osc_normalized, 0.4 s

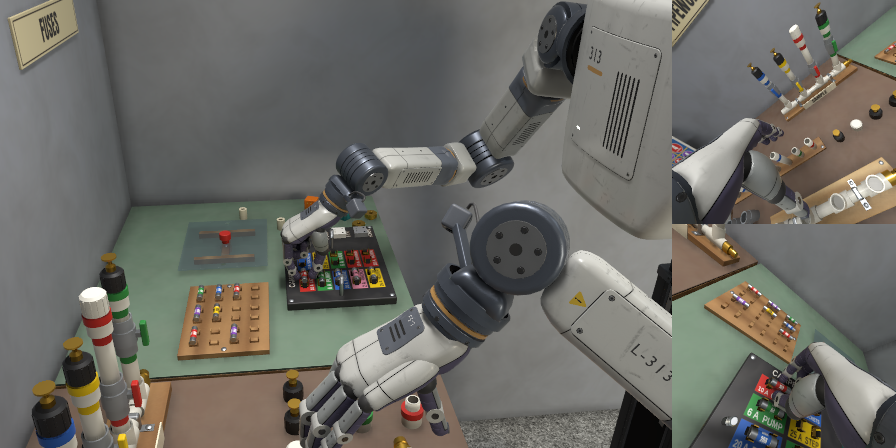R 504 -255 36, 0 0 -100, 100 -4 0, 6, tips 15 33 124, 16 61 126, 7 46 65, -10 42 57, -22 41 51. L 471 298 203, 0 1 -100, -100 0 0, 96, tips 15 12 123, 21 -106 124, 4 -106 125, -13 -107 122, -28 -104 102. Base. Camera 557 707 629, -10 -88 -46, -99 11 0

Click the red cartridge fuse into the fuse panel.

[0.003, -0.008, 0.090, 0.000, 0.000, 0.000, 0.89, 0.000, 0.000, 0.000, 0.002, 0.006, 0.000, -0.006, -0.010, 0.032, 0.001, -0.016, 0.022, 0.003, -0.004, 0.028, 0.000, 0.000, 0.000, 0.000, 0.000, 0.000, -1.00, 0.000, 0.000, 0.000, 0.000, 0.000, 0.000, 0.000, 0.000, 0.000, 0.000, 0.000, 0.000, 0.000, 0.000, 0.000, 0.000, 0.000, 0.000]
